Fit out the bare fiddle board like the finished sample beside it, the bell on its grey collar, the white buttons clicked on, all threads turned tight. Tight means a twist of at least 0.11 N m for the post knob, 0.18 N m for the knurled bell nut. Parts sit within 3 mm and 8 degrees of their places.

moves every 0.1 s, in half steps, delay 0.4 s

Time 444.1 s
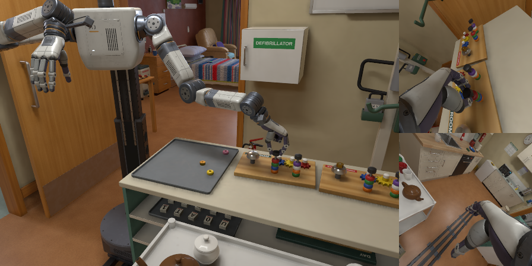C523 R393550468500600500495500400096t515488623i521606624m504606625r487607622l472604602e320520526 L575632508500600500400500509020t515470624i524435625m506436625r490459558l479460552e493585571

L499502499499604501500
L499500499499600501500
L499500501499592501500
L497500500499558501500
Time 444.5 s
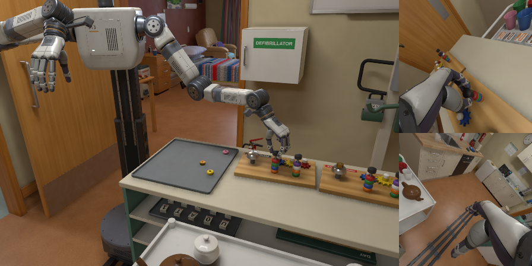C523 R393550468500600500495500400096t515488623i521606624m504606625r487607622l472604602e320520526 L575632508500600501432500573020t515471624i524436625m506436625r490458557l478459552e502584585

L497500500499524501500
hold
hold
hold
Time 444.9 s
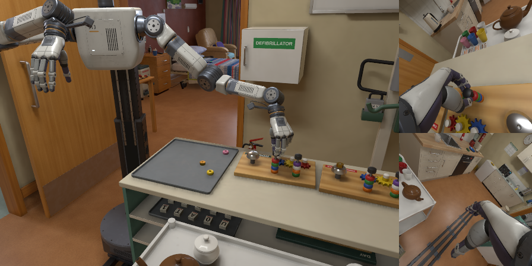C523 R393550468500600500495500400096t515488623i521606624m504606625r487607622l472604602e320520526 L575632508500600500495500600020t515471624i524436625m506437625r490458556l478458551e514572582

L497500500500494500500t500494498i500503499m500503499
L499500499500484500500t501500500i500501500m500501500
L497500500501454499500t500502500i500498500m500498500e473548535
L499500501503422500500t501504500i500495500m500496500
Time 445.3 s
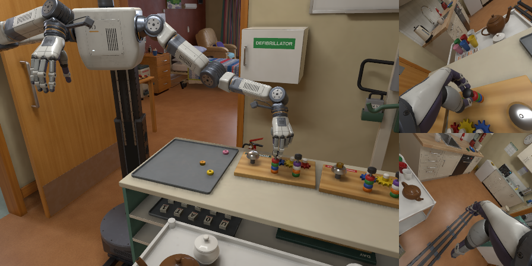C523 R393550468500600500495500400096t515488623i521606624m504606625r487607622l472604602e320520526 L575632508500600500505500600020t515471624i524436625m506437626r490458556l478458551e516568579

L497502500500404500500m500496500
L499500499499402499500e447554513
L499500499501402499500m500499500
L500498497501398499500
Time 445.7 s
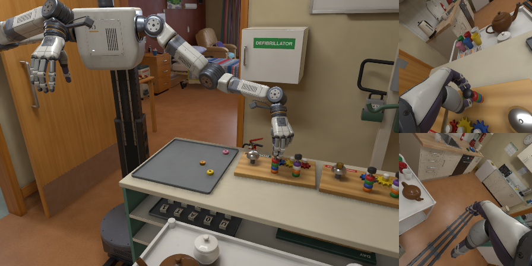C523 R393550468500600500495500400096t515488623i521606624m504606625r487607622l472604602e320520526 L575632508500600500492500600022t514473624i524435625m506436626r490458556l478458551e514572582

L501498496501398499500
L500498497501398499500m500499499r500500503l501502502
L501498499501396499500r500501504l500501503
L501500499501396499500r500502507l500501504
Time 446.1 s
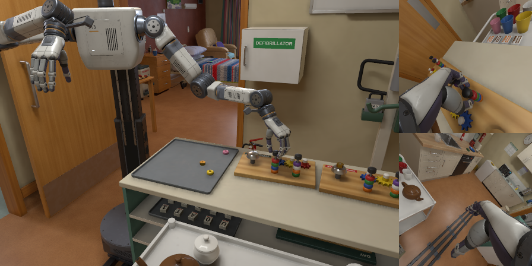C523 R393550468500600500495500400096t515488623i521606624m504606625r487607622l472604602e320519526 L575633508499600500431499573029t515476624i524431625m506432626r490458556l478458551e503584586

L500498497501398499500r500500504l500501503
L500498497503402500500r500500504l501503504
L500498500503430500500r500500502l501502503
L500498500503468500500r500500502l501500504
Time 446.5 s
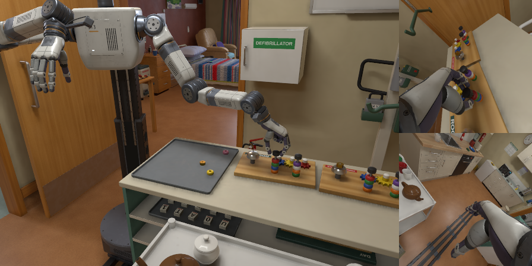C523 R393550468500600500495500400096t515488623i521606624m504606625r487607622l472604602e320519526 L575632508499600499400499510030t515476624i524431625m506431625r490458558l478459553e494585572

L499500501r500500502l500500502
hold
L501498501500500500500r500501501l500500501
L500500500t500496500i500505500m500504500r500501501
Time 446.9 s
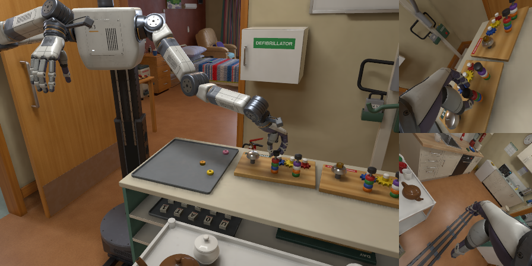C523 R393550467500600500495500400096t515488623i521606624m504606625r487607622l472604602e320519526 L575632507500600499414499448030t515476624i524431625m506431625r490459564l479462557e496572555

hold
Lt500496500i500505500m500504500
Lt500496500i500501500m501500500
hold
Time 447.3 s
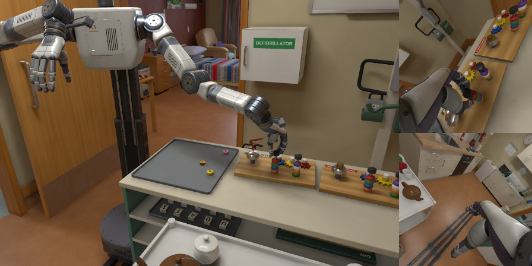C523 R393550468500600500495500400096t515488623i521606624m504606625r487607622l472604602e320519526 L575632508500600500416500445030t515476624i524431625m506431625r490459566l478461559e496571554

Li499503499m500502499l500500499
Lt500493498i499506498m500505498r500500498l500500498
Lt501489497i499509498m499507498r500500497l501500497
Li499508498
L500500503t501489497m500506498r500500497l501499497
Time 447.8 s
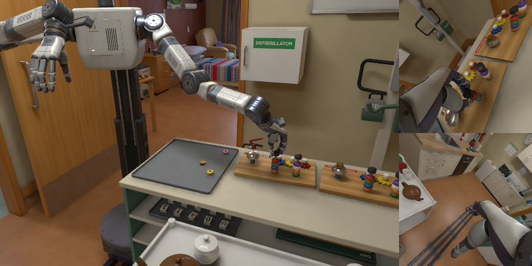C523 R393550468500600500495500400096t515488623i521606624m504606625r487607622l472604602e320519526 L575632508500600500416500445023t516471624i524434626m506433625r490460566l478461560e496571554

L502500504500512500500r500500497
L500500503500546500500l501500498
L500500503500578500500m500505499r500500497l500500498
L500500503500596500500
L502500504499602501500r500499497l500500498
L500502503499604501500e520532593
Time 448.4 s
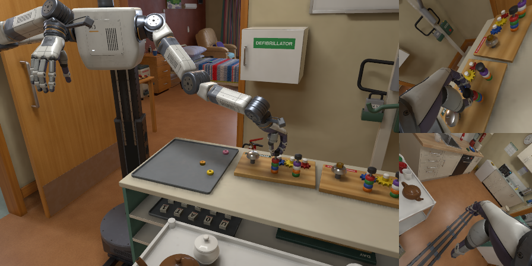C523 R393550467500600500495500400096t515488623i521606624m504606625r487607622l472604602e320519526 L575632508500600500415500448020t516471624i524436625m506436625r490460562l479460556e496572555

L500502503499604499500t498489496r500499498l500499498
L500500503499604499500
L500500503499604501500
L502500504499602501500t499490497r499499499l500499499
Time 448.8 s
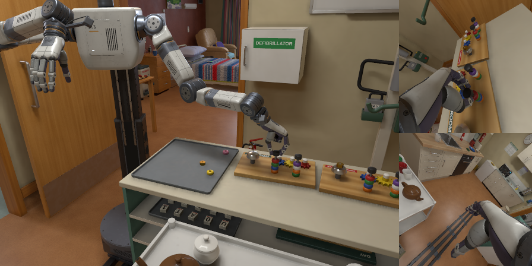C523 R393550468500600500495500400096t515488623i521606624m504606625r487607622l472604602e320519526 L575632508499600500400499506020t517471624i524436625m506436625r490460559l479460554e493584570

L502500504499600501500
L502500504499598501500
L503500503500594503500r500498499
L502500504499568501500
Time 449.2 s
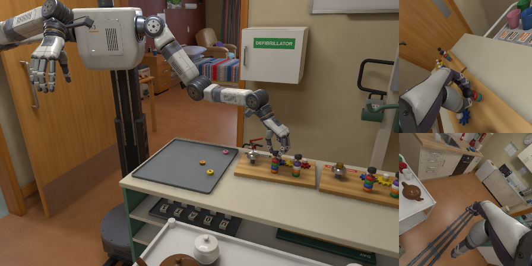C523 R393550467500600500495500400096t515488623i521606624m504606625r487607622l472604602e320520526 L575632508500600501430500571020t516470624i524435625m506435625r490459557l479459552e502584586

L500498503499534501500
hold
hold
L500500503501494501500t499491498
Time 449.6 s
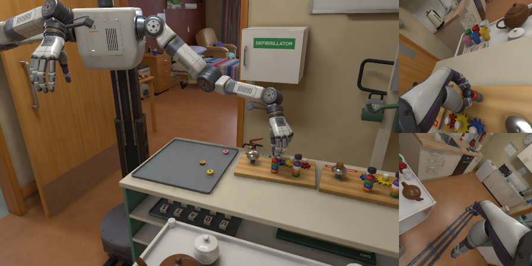C523 R393550468500600500495500400096t515488623i521606624m504606625r487607622l472604602e320520526 L575632508500600500490500600020t516470624i524435625m506435625r490458556l478459551e514573583

L501500501501482501500t500496499i499503499m500502499
L500500500501452501500t500501500i500499500m500499500e474544534
L500500503501424501500t501502500i500497500m500497500
L499500501500406500500t501502500i500497500m500497500
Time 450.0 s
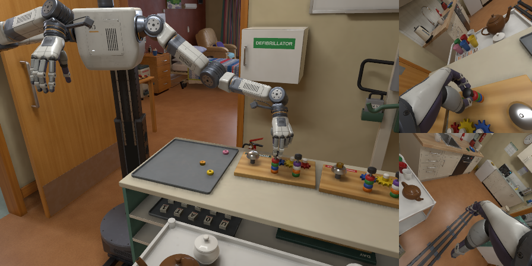C523 R393550467500600500495500400096t515488623i521606624m504606625r487607622l472604602e320520526 L575632508500600499505501600020t516470624i524435625m506435625r490457556l478459551e516569580

L500502500500402500500e450552516
L500500497500400500500t500501500
L498500496500398500500i500499500m500499500r500501502l500501501
L498500496501398499500
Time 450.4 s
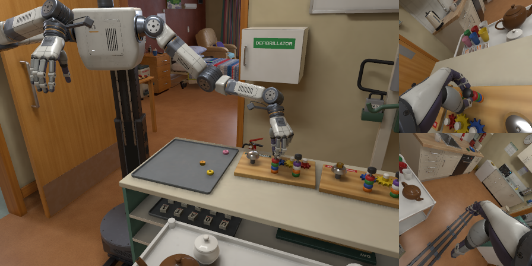C523 R393550468500600500495500400096t515488623i521606624m504606625r487607622l472604602e320520526 L575632508499600500476500597023t515472624i525433625m506433625r490457556l478459551e512576586

L500502497501396501500t499501500r500500503l501502502
L500500497501396501500t499502500r500500504l501501505
L500500497503396500500
L498500496503398500500l500500503
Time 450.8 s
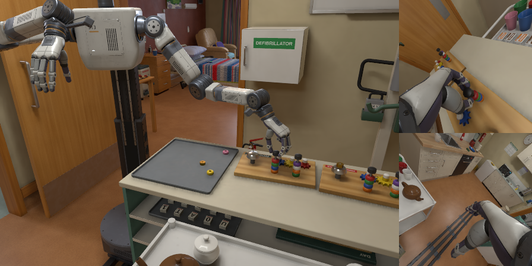C523 R393550468500600500495500400096t515488623i521606624m504606625r487607622l472604602e320520526 L575632508500600499420500559026t516473624i524432625m506432625r490457556l478459551e501585585

L500500497503402500500i499500500r500500502l500500502
L499500499501430501500l500500502
L499498501501466501500t500500501r500500502
Ll500500502
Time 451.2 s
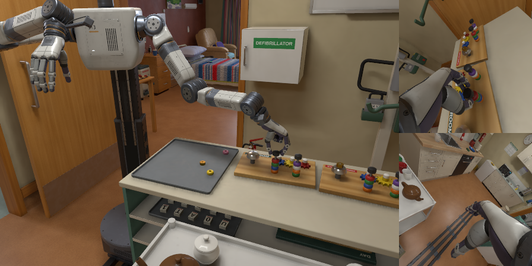C523 R393550468500600500495500400096t515488623i521606624m504606625r487607622l472604602e320520526 L575632508500600499400500491029t515475624i524431625m506431625r490458561l479461555e494583568

Lr500501501
Lr500501501
Lt500494500i500505500m500505500r500502503l501500501
hold
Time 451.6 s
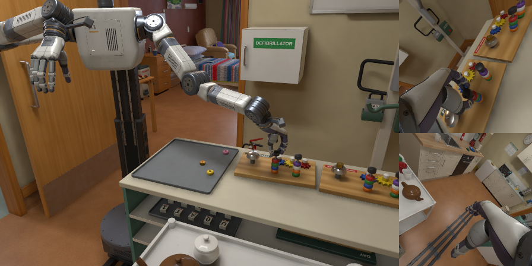C523 R393550467500600500495500400096t515488623i521606624m504606625r487607622l472604602e320520526 L575633508500600499416500446029t515475624i524431625m506431625r490458563l478461558e497572555

Lt500497500i500505500m500505500
Lt500498499
Lt501493498i500502499m500502499r500500499l500500499
Lt501487497i499504499m500504498r500500497l500500497
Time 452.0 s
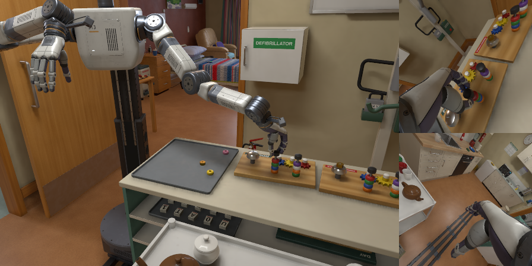C523 R393550468500600500495500400096t515488623i521606624m504606625r487607622l472604602e320520526 L575632508500600500416500445028t515474625i523432625m506432625r490459565l478461559e497571554

Lt501484496i499505498m500505498
L499500499500502500500t501485496r500500497
L500500500500512500500i499506498r500500497l501499497
L500500500500544500500r500500497
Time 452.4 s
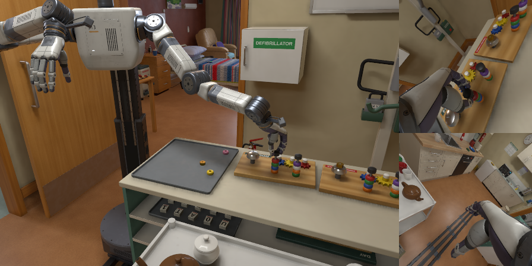C523 R393550468500600500495500400096t515488623i521606624m504606625r487607622l472604602e320520526 L575632508500600500416500445022t515473625i524436626m506436625r490460566l479461560e497571554

L500500500500574500500m499506498r500500497
L501502501500592500500r500500497l500500498
L501502501500598500500
L501502501500604500500r500499497l500500498e520532593
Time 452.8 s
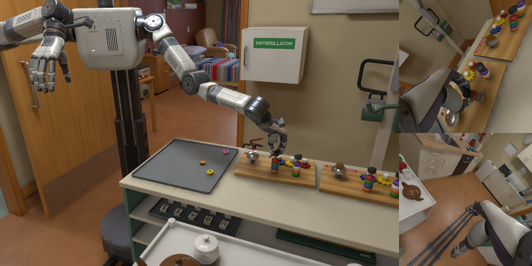C523 R393550467500600500495500400096t515488623i521606624m504606625r487607622l472604602e320520526 L575632508500600500415500448020t515471624i523435625m506436625r490460562l479461556e496572555

L501502501497604500500
L501500501499604501500
L501502501499604501500r499499499l500499499
L501502501499604501500
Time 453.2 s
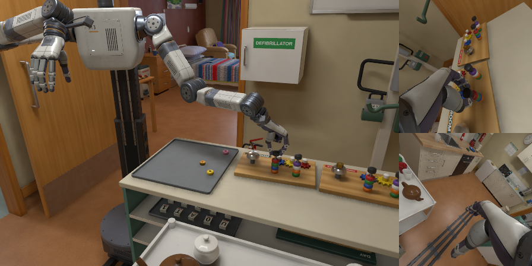C523 R393550468500600500495500400096t515488623i521606624m504606625r487607622l472604602e320520526 L575632508500600501400500504020t515471624i523435625m506436625r490460559l479460553e494584570

L501502501499600501500
L501502501499598501500t500487497r500499499l500499499
L500500500499596501500
L500500500497572503500
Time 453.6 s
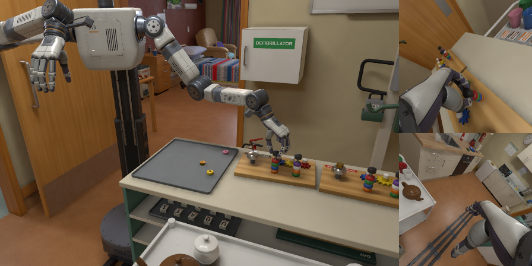C523 R393550468500600500495500400096t515488623i521606624m504606625r487607622l472604602e320520526 L575632508500600501428499570020t516471624i523435625m506436625r490459557l479460552e503584586

L500500500497536503500
hold
hold
hold
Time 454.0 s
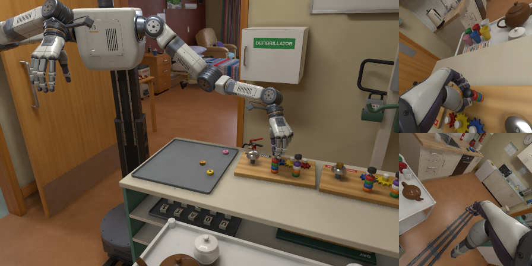C523 R393550468500600500495500400096t515488623i521606624m504606625r487607622l472604602e320520526 L575632508501600501489499599020t515471625i523435625m506436625r490458556l478458551e514573584

L500500500500494500500t499491497i500505499m500504498
L499500499501484499500t500497500i500501500m500501500
L499502499501454499500t500501500i500499500m500499500e471546531
L499502499501424501500t501503500i500496500m500497500
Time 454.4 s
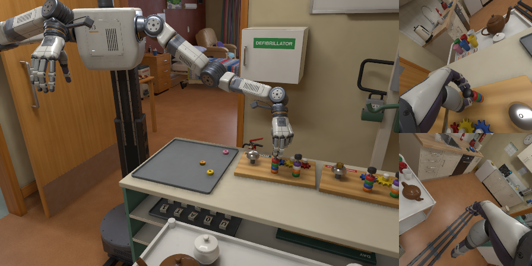C523 R393550468500600500495500400096t515488623i521606624m504606625r487607622l472604602e320520526 L575632508500600499505501600020t515471625i523435625m505436625r490458556l478458551e516568580

L499502501500406500500t501503500i500495500m500496500e449564534
L500500500500402500500
L499500499500400500500t500502500i499500500
L500498497500400500500i500501500r500500503l500502504
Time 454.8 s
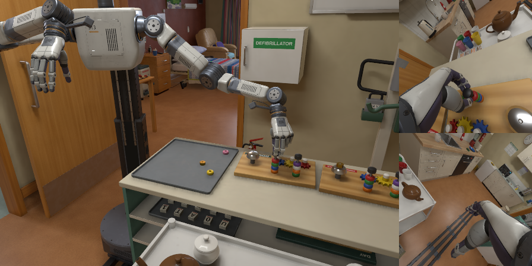C523 R393550468500600500495500400096t515488623i521606624m504606625r487607622l472604602e320520526 L575632508500600500491500600022t514473625i523435625m506435625r490458556l478458551e514572583

L500500497501398499500r500501504l500501503
L500500497501396499500i501500500m501500500r500502507l501502506
L500500497501396499500r500500504l500500503
L500500497503398500500r500500504l500500503
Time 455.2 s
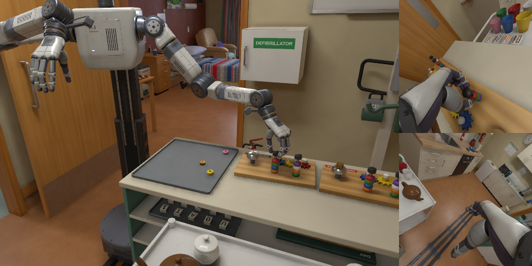C523 R393550468500600500495500400096t515488623i521606624m504606625r487607622l472604602e320520526 L575633508499600500431499573029t515475625i523431625m506431625r490458556l478458551e504583586

L500500497503400500500r500500502l500500502
L500500497503402500500r500500502
L500498500503428500500r500500502
L500496500503466500500l501500501
